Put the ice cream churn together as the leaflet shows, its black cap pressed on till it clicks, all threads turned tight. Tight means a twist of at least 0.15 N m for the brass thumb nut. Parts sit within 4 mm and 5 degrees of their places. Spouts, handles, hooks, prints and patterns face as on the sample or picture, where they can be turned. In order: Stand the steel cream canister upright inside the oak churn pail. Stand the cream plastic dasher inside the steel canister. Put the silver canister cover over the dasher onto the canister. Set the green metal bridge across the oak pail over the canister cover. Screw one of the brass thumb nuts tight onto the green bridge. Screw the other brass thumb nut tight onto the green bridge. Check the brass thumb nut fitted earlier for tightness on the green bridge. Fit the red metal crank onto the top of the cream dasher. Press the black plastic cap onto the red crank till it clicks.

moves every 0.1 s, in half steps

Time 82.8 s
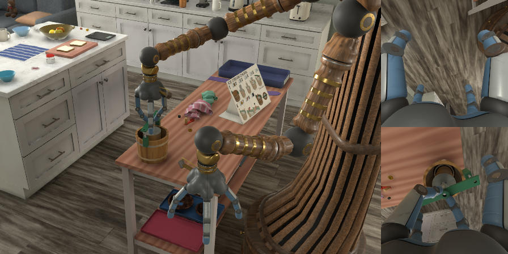C530 R456714644500600500400500492020t500481680i615500677m499521681r385500677e530635718 L512724501500600500499500600195t500610679i610500679m500390679r390500679e594687556

hold
R503498505
hold
hold
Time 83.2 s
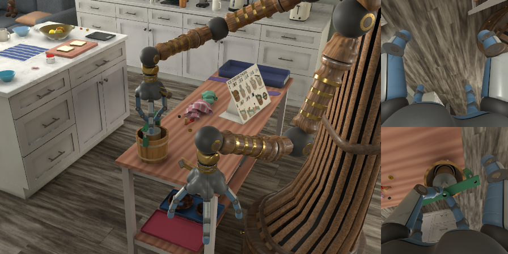C530 R456715645500600500400500492020t500481680i615500677m499521681r385500677e530635718 L512724501500600500499500600195t500610679i610500679m500390679r390500679e594687556

hold
R502498500500498500500
R502502500498496500500
R504506501498496500500
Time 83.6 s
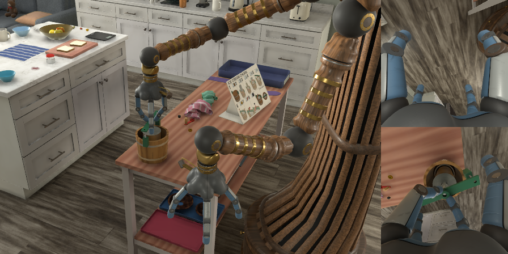C530 R456715644500600500400500491020t500481680i615500677m499521681r385500677e530635718 L512724501500600500499500600195t500610679i610500679m500390679r390500679e594687556

R504508503
R502508502
R502508502
R502508502
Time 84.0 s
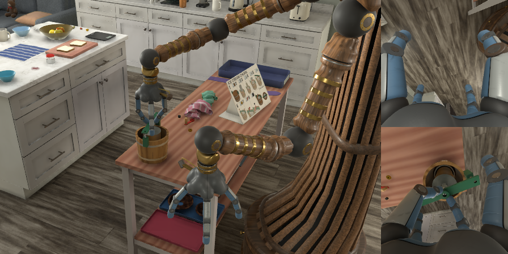C530 R456717645500600500400500490020t500481680i615500677m499521681r385500677e531636718 L512724501500600500499500600195t500610679i610500679m500390679r390500679e594687556

R502508500
R504508501
R504508501
R502508502
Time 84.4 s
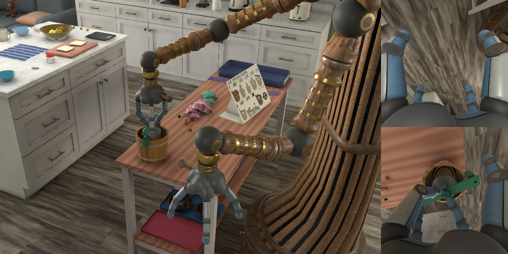C530 R457720645500600500400500490020t500481680i615500677m499521681r385500677e531637717 L512724501500600500499500600195t500610679i610500679m500390679r390500679e594687556

R502508500
R502508500
R502508502e495496493
R502508502
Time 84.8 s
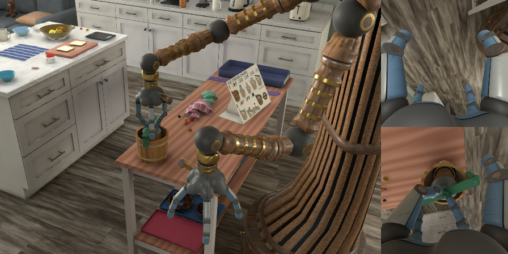C530 R456722645500600500400500490020t500481680i615500677m499521681r385500677e531637717 L512724501500600500499500600195t500610679i610500679m500390679r390500679e594687556

R502508502
hold
R502500500
hold
